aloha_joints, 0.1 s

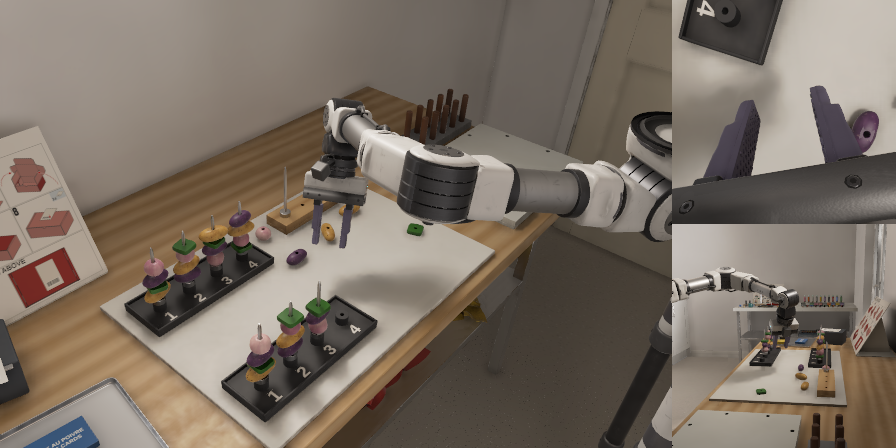R joints -48 101 102 99 -89 -100 23, 730 90 935, -13 41 -90, 95 30 0, 40. Torso joints 671. Base. Camera 304 924 1643, 36 -73 -58, -88 -47 5
[-0.841, 1.764, 1.777, 1.736, -1.556, -1.749, 0.402, 0.36, 0.671, 0.000, 0.000, 0.000]

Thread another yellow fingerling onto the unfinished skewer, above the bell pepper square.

[-0.676, 1.734, 1.808, 1.557, -1.633, -1.767, 0.250, 0.34, 0.671, 0.000, 0.000, 0.000]
